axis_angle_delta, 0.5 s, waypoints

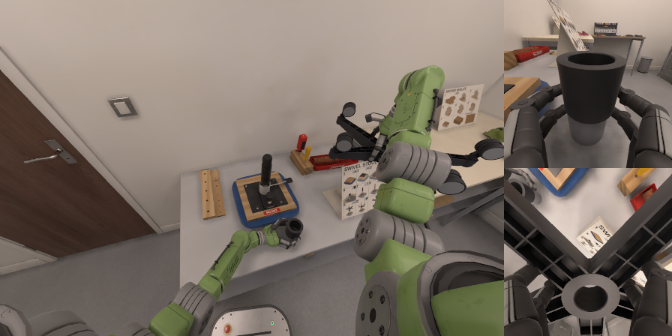R 583 -550 1122, 0 0 -100, 86 -51 0, 118, tips 17 -64 145, 18 70 144, -18 45 146, -18 -40 146. L 442 -236 766, 18 -96 -21, -98 -18 0, 68, tips 19 44 147, 18 -40 146, -18 -40 146, -18 39 146. Base. Camera 117 -13 1552, 70 -7 -71, -10 -100 0

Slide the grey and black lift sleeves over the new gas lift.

right position: -0.1 0.1 0.5; rotation: -0.94 0.35 -0.01 0.8; gripper: 10.3; thumb: 0.3 6.2 -0.8; index: -0.5 -7.6 -0.8; middle: -0.3 -7.2 -4.2; ring: -0.3 6.8 -3.8
left position: 0.0 0.0 0.2; rotation: -0.72 -0.69 0.00 0.1; gripper: 5.0; thumb: 0.0 -1.6 -0.2; index: 0.0 2.3 -0.4; middle: 0.0 2.3 -0.4; ring: 0.0 -2.2 -0.4
base: 0.0 0.0 0.0
